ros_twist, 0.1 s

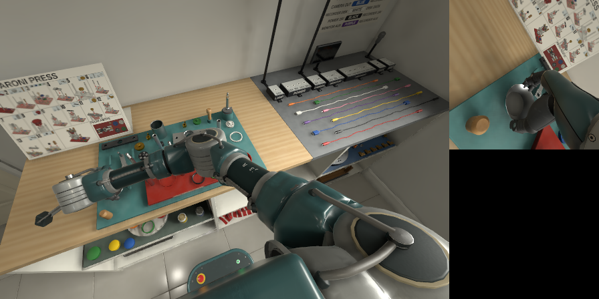R 482 264 53, 6 -15 -99, 94 34 0, 71, tips 15 5 125, 23 91 125, 6 91 125, -9 40 58, -21 40 53. Base. Camera 121 -25 639, 53 -20 -82, -36 -93 0

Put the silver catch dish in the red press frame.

twist: {linear: {x: 0.012, y: -0.020, z: 0.197}, angular: {x: 0.00, y: 0.00, z: 0.00}}
gripper: {position: 0.057}
thumb: {thumb_x: 0.000, thumb_y: 0.000, thumb_z: 0.000}
index: {index_x: 0.000, index_y: 0.000, index_z: 0.000}
middle: {middle_x: 0.000, middle_y: 0.000, middle_z: 0.000}
ring: {ring_x: 0.000, ring_y: 0.000, ring_z: 0.000}
little: {little_x: 0.000, little_y: 0.000, little_z: 0.000}
cmd_vel: {linear: {x: 0.000, y: 0.000}, angular: {z: 0.00}}
